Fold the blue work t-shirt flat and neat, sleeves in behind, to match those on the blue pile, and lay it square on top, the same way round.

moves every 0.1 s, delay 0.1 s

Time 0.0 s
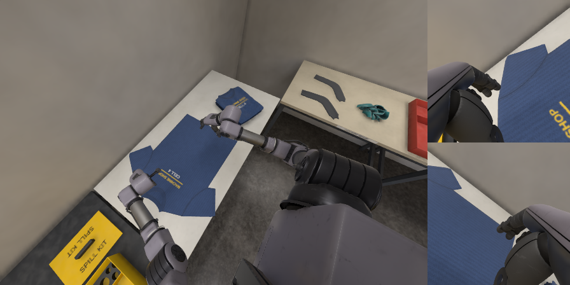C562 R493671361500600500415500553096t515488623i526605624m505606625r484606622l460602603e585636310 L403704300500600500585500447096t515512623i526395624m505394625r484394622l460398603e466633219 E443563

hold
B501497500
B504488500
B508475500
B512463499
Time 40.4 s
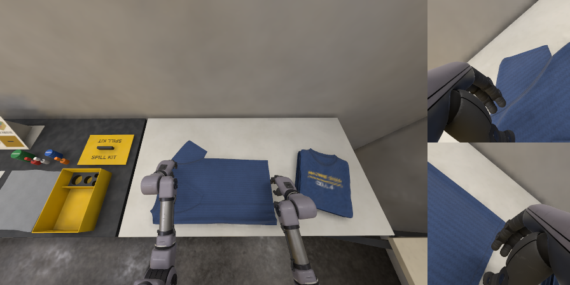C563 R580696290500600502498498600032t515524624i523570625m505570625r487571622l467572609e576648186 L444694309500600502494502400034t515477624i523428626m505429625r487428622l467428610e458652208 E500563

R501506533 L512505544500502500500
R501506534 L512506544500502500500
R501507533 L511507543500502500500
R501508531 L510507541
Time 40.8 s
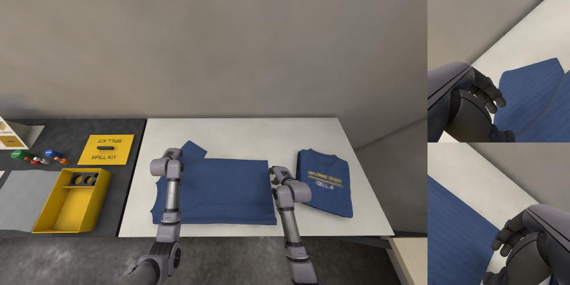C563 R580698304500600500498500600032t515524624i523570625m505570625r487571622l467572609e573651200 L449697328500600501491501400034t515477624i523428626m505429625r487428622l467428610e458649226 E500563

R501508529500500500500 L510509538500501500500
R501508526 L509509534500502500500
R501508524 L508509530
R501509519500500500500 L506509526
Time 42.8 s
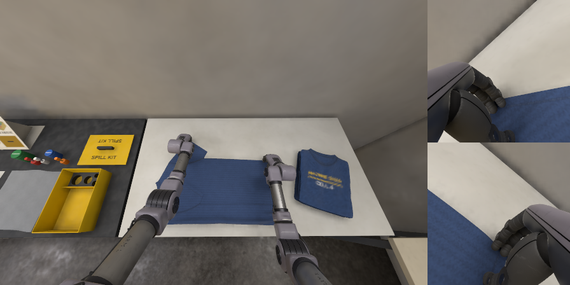C563 R581716324500600500498500600032t515524624i523570625m505570625r487571622l467572609e567651223 L456716357500600501488501401034t515477624i523428626m505429625r487428622l467428610e456633260 E500563

R500503500 L500503500
hold
R500503499
Rt500500501
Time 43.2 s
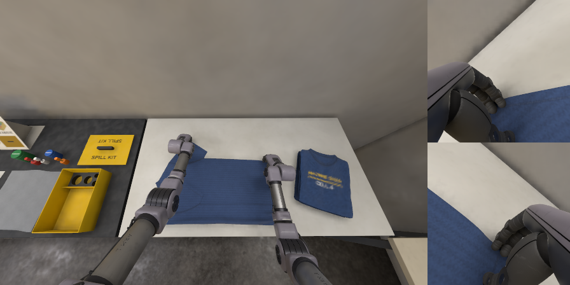C563 R581716325500600500498500600032t515523624i523570625m505569625r487571622l467572609e567651223 L456716357500600501488501401033t515478624i523429625m505429625r487428622l467428610e456632261 E500563

Li500499500m500499500
Rm500502501
Rt499500500i500501500
Rt499503500i500499500m500499500r500498500l500498500 Lt500498500i500501500m500501500r500502500l500501500
R500503497t500506500i500495500m500495500r500495500l501495500 L499502498t500495500i500504500m500504500r500505500l501505500
L499502496r500505500
R500503496t500506500i500495500m500495500r500495500l501495500 Lt500495500i500505500m500504500r500505500l501505500
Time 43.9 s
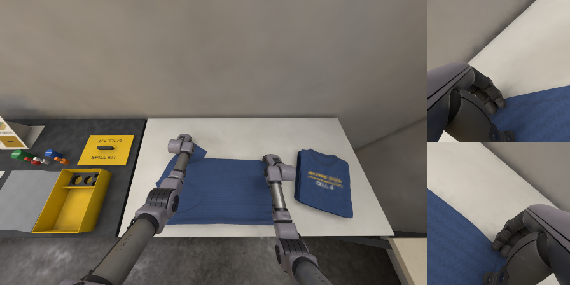C563 R581716325500600500498500600029t515525625i522568625m505568625r487568622l467569609e567651223 L455716357500600501488501401031t515477624i523430625m505430625r487431622l467429610e456632261 E500563

R500503496t500506499i500495500m500495500r500495500l501495500 L500502495t500496500i500505500m500504500r500505500l501505500
R500503496t500506499i500495500r500495500l501495500 L500502495t500496500i500505500m500504500r500505500l501506500
R500503495t500505500i500495500m500495500r500495500l501495500 L500502495t500495500i500505500m500504500r500505500l501506500
Rt500504500i500495500m500496500r500495500l501495500 L500502496t500496500i500505500m500504500r500505500l501506500
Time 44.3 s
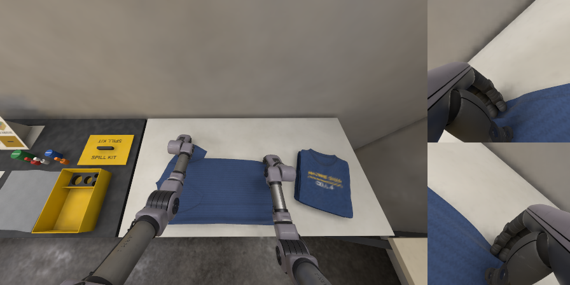C563 R581716324500600500498500600015t515531624i522561625m505561625r488561622l469562609e568651221 L455716356500600501488501401019t515470624i522437625m505436625r488438622l469438610e456634259 E500563

R500503496t500504500i499495500m500496500r500495500l501495500 L500502496t500496500i500505500m500504500r500505500l501506500
R500503496t500505500i499494500m500496500r500495500l501495500 L499502496t500495500i500505500m500504500r500506500l501506500
R500503495t500505500i499494500m500496501r500495500l501495500 L499503495t500495500i500505500m500504500r501506500l501506500
R500503495t500506499i499493499m500496500r500495500l501495500 L499503495t500495500i500505500m500504500r501506500l501506500
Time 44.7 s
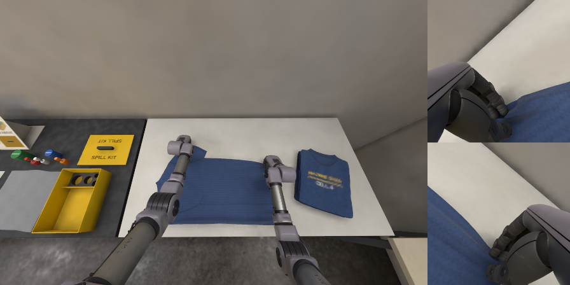C563 R581716323500600500498500600006t515535625i521555626m505556625r489555622l470556609e568651221 L455716355500600501488501401008t515466625i521443625m505441625r488445622l470445610e456635257 E500563

R500503495t500507500i499493499m500495500r500494500l501494500 L500502495t500494500i499506500m500504501r501506500l501506499
Ri499493498m500494499r501494500l501495500 L500503496t500494499i499506499m500504500r501506499
Rt500502499m500494499 Lt500493499i499507498m500505500
Rt500507498i500496499m500497499 Lt500494499i500503499m500506499
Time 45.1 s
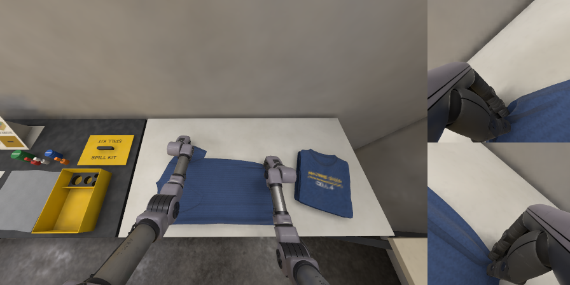C563 R581716322500600501498499600001t515536626i521552626m505553626r489548622l471549610e568651220 L455716354500600501488501401001t515463625i521447626m505446626r489452622l472452609e456636256 E500563

Rt502523492i499489496m500494497 Lt500496499
Rt505538482i498481491m500491494 Lt500495498m500504499
Rt507547473i498475487m500487492 Lt502479493i499511496m500505497
Lt505464483i498519491m500509495
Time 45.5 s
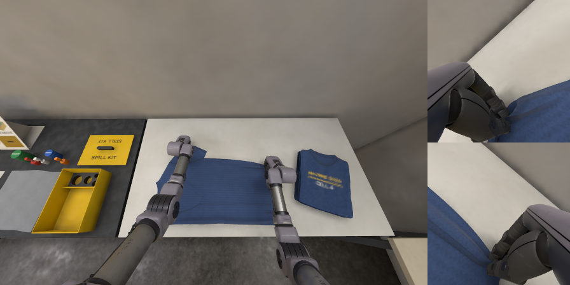C563 R581716322500600501498499600000t514538625i521551626m505553626r489547622l472548610e568651220 L455716354500600501488501401000t515462625i521448626m505448626r489453621l472452609e456636256 E500563

Lt507454474i498525487m500512493
hold
Ri498474487
L500502497i498526487m500513493
R500503497m500486493 L500500496
R500502497 L500497494
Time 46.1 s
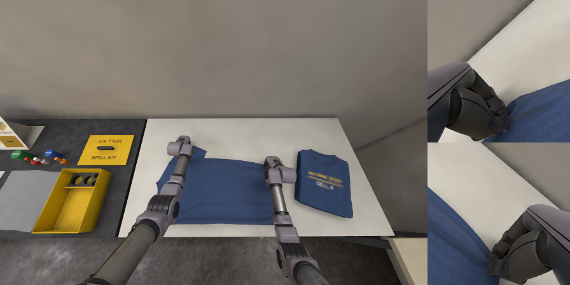C563 R581716322500600501498499600000t514538625i521551626m505553626r489547622l472548610e568651220 L455716354500600501488501401000t514460625i521447626m505448626r489453621l472452609e456636256 E500563

R500500496 L500492493
R500498496500500500500 L500487492501501500500
R500496497501500500500 L500485490
R501494498 L500484488
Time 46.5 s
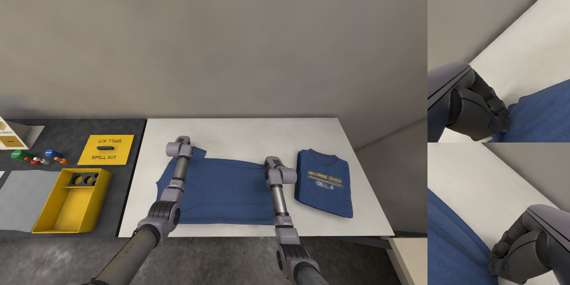C563 R581715321500600501498499600000t514539625i521551626m505553626r489547622l472548610e568651218 L455711350500600502487502401000t514460625i521447626m505448626r489453621l472452609e457640249 E500563

R501494497501500500500 L500484488
R500493497 L500483487501500500500
R500494496 L500484486
R500494496501500500500 L500485485
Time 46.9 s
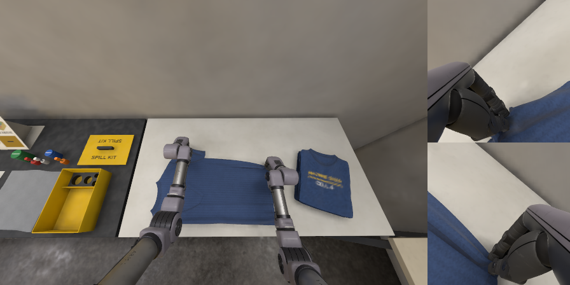C563 R581712320500600502498498600000t514539625i521551626m505553626r489547622l472548610e569651216 L455704345500600503488503401000t514460625i521447626m505448626r489453621l472452609e459644241 E500563

R500495496 L499485486
R499495495 L499487485500500500500
R499496495 L500488487
R500497496501500500500 L501493491
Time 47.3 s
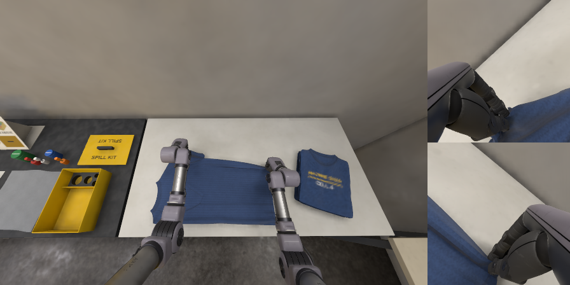C563 R581710318500600503498497600000t514539625i521551626m505553626r489547622l472548610e569652213 L455698339500600503488503401000t514460625i521447626m505448626r489453621l472452609e461646234 E500563

R500498498 L500497497
R500499499
hold
L500500500
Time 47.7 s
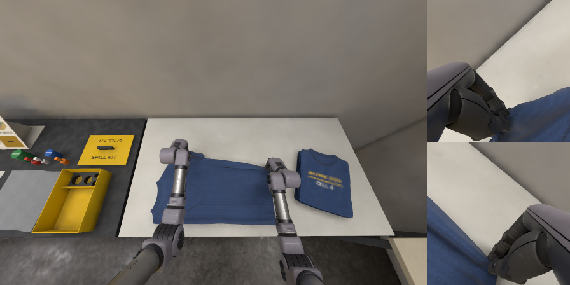C563 R581709317500600503498497600000t514539625i521551626m505553626r489547622l472548610e569652212 L455698338500600503488503401000t514460625i521447626m505448626r489453621l472452609e461647233 E500563

hold
hold
R500499500
R500499499
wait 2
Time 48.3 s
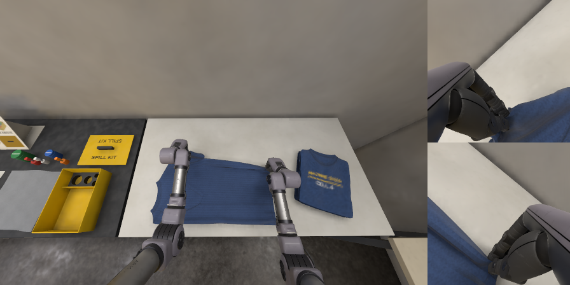C563 R581709317500600503498497600000t514539625i521551626m505553626r489547622l472548610e569652212 L455698338500600503488503401000t514460625i521447626m505448626r489453621l472452609e461647233 E500563

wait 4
R499500500 L499500500
R496500500 L496500500 B500497500
R494500500 L494500500501500500500 B500494500
R493500500 L493500500 B500492500
